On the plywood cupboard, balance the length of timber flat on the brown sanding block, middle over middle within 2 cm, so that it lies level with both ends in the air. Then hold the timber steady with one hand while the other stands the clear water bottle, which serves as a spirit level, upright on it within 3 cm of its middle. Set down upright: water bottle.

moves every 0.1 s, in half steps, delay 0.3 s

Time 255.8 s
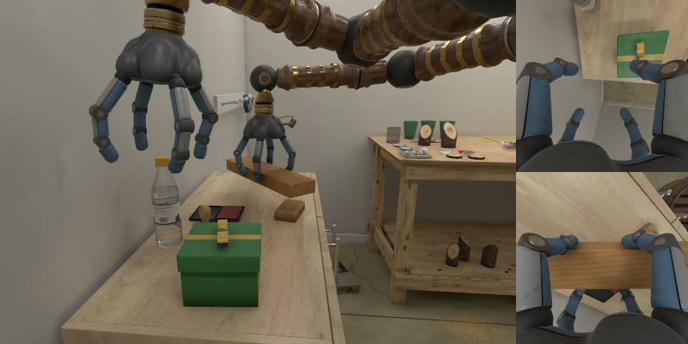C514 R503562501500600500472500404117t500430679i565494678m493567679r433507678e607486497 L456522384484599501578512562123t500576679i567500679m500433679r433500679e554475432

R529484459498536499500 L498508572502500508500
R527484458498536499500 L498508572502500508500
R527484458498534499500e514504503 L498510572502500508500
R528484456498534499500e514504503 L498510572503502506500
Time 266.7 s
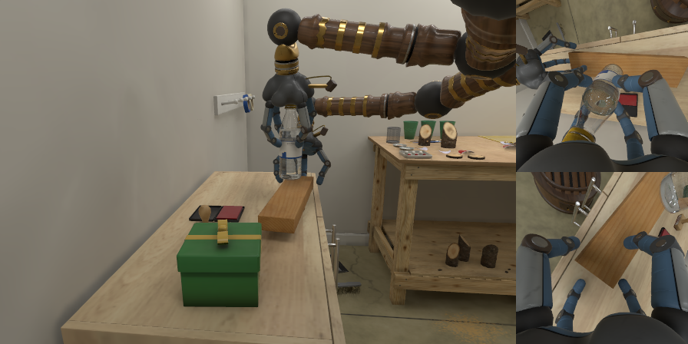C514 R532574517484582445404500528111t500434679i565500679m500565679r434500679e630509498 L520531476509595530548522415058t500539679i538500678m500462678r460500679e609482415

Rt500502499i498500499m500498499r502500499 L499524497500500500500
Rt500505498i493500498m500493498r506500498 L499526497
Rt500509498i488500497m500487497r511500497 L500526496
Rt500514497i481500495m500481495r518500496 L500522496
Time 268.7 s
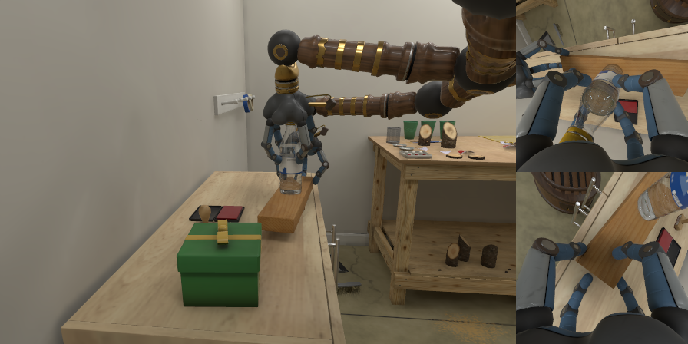C514 R532574517484582445404500528084t500449679i539500676m500552679r459500676e630508497 L521543476509595529548522415061t500541679i541500679m500460679r459500679e609489413

Ri501500500m500486496 L500494496t500511500i513500499m499488499r490500500
L498490495t500515500i517500500m500485500r486500500
Ri499500500m500484496 L497474489t500517500i518500500m500483500r483500500
L495456484t500517500i517500500m500482500r482500500
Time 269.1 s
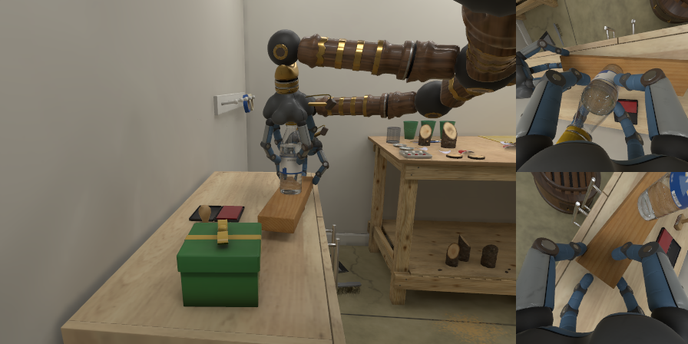C514 R532574517484582445404500528084t500449679i538500675m500552679r460500675e630508497 L521543476509595529548522415069t500545679i544500679m500456679r455500679e609488413

L493434478t500514500i515500500m500484500r484500500e492466511
L492418473e495430513
L491410470i505500500e496410512
Re489498499 L492408468e494422508
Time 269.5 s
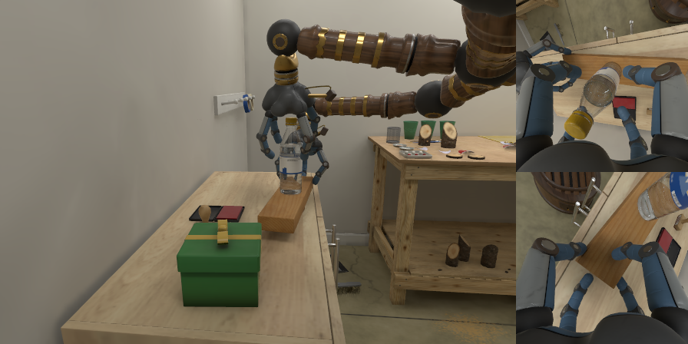C514 R532574517484582445404500528084t500449679i538500675m500552679r461500675e630508497 L520536473509595529548522415111t500566679i565500679m500435679r435500679e609486414

Re489500499 L491408470e489442508
L491414470e487448507
L493426476e492440502
L495442479e495432497
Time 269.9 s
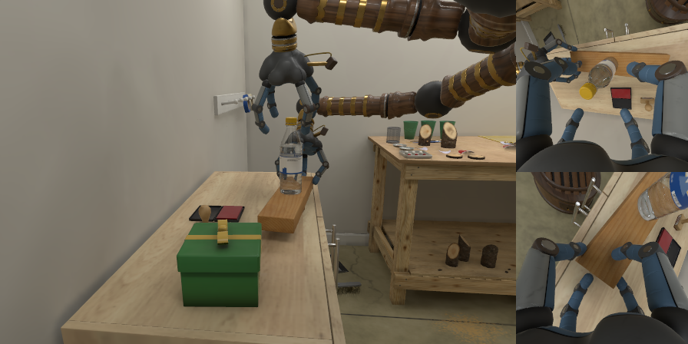C514 R532574517484582445404500528084t500449679i538500675m500552679r461500675e630509497 L518514467509595530548522415124t500572679i572500679m500428679r428500679e610467416

L498468487e495452497
L498488495e495486502
L499498497
hold
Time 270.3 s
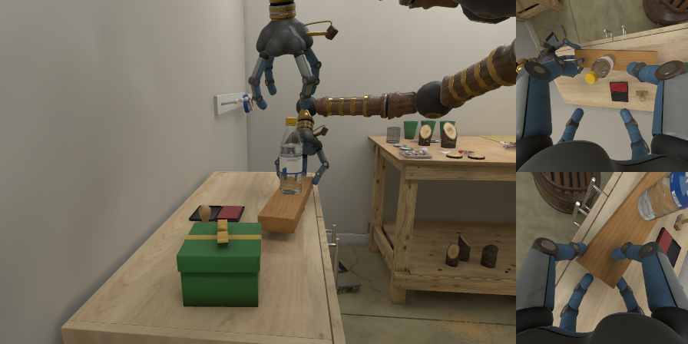C514 R532574516484582445404500528084t500449679i537500675m500552679r461500675e630509497 L517502463509595530548522415124t500572679i572500679m500428679r428500679e609454415

hold
hold
R501496498t500505499m500492498
R501494498t500500499m500499500
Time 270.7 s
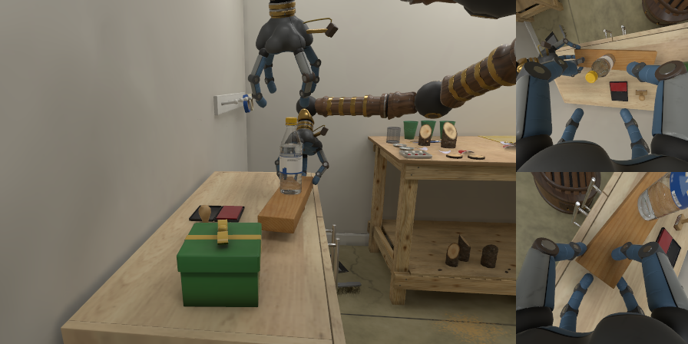C514 R532574517484582445404500528084t500449679i537500675m500552679r461500675e630508497 L517502463509595529548522415124t500572679i572500679m500428679r428500679e609454415

R501494498t500499500i501500500m500501500r499500500
R502492501t500499500i502500500m500502500r498500500
R504478509t500498500i503500500m500502500r497500500
R507460522t500498500i504500500m500502500r496500500
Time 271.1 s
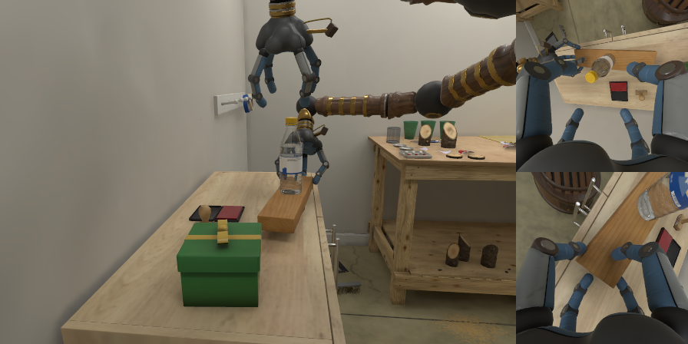C514 R532573517484582445404500528087t500447679i538500675m499553679r460500675e630508497 L517502463509595529548522415124t500572679i572500679m500428679r428500679e609454415

R512442533t500492500i516500502m500507500r486500502e484458514
R513430543t500487500i522500503m500513500r479500503e479450514
R516422547t500484500i526500503m500517500r476500503e477448513
R515426544i519500502m501512500r482500502e472448510
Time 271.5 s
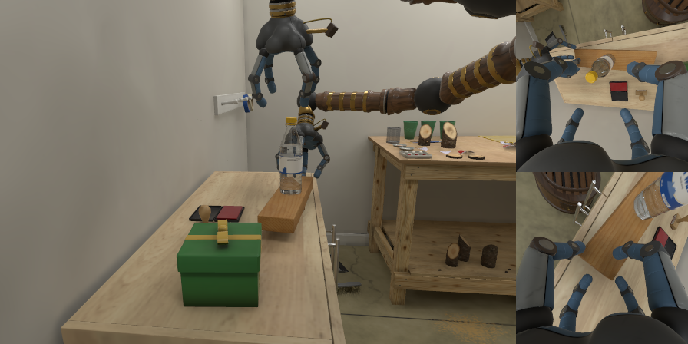C514 R533568521484582445404500528091t500445679i541500675m499555679r457500675e630506498 L517502463509595529548522415124t500572679i572500679m500428679r428500679e609454415

R512436538500500500500t500495500e472454506
R508450527i505500500r495500500e473464504
R505472512
R502488501
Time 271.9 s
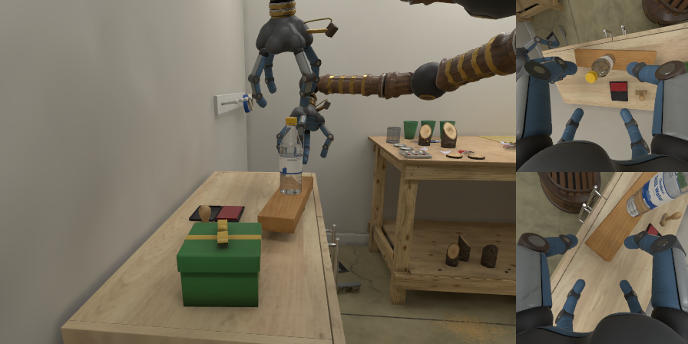C514 R537552531484582445404500528124t500428679i569500679m500572679r431500679e628495501 L517501463509595529548522415124t500572679i572500679m500428679r428500679e609454415

hold
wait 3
R500500496
hold
hold
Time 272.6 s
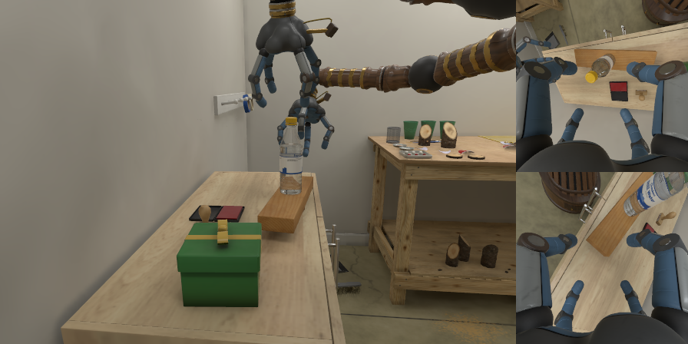C514 R537547534484582445404500528125t500428679i572500679m500572679r428500679e626490502 L517502463509595529548522415124t500572679i572500679m500428679r428500679e609454415

hold
hold
hold
hold
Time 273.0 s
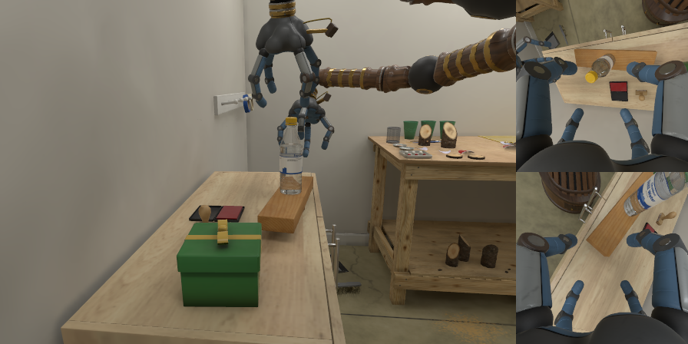C514 R537547534484582445404500528125t500428679i572500679m500572679r428500679e626490502 L517502463509595529548522415124t500572679i572500679m500428679r428500679e609454415

hold
hold
hold
hold
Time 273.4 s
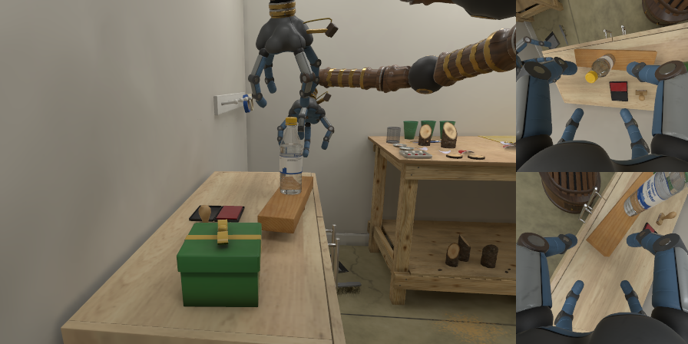C514 R537547534484582445404500528125t500428679i572500679m500572679r428500679e626490502 L517502463509595529548522415124t500572679i572500679m500428679r428500679e609454415

hold
hold
hold
hold
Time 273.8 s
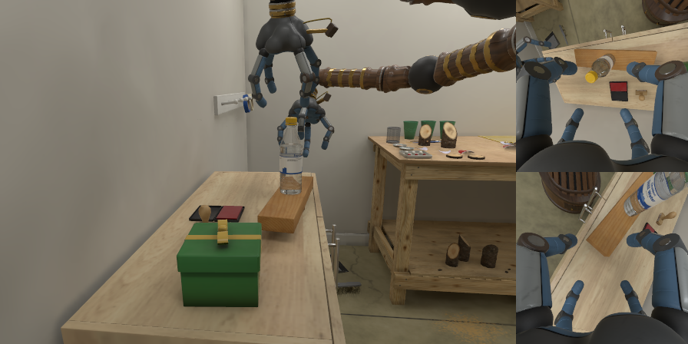C514 R537547534484582445404500528125t500428679i572500679m500572679r428500679e626490502 L517502463509595529548522415124t500572679i572500679m500428679r428500679e609454415

done
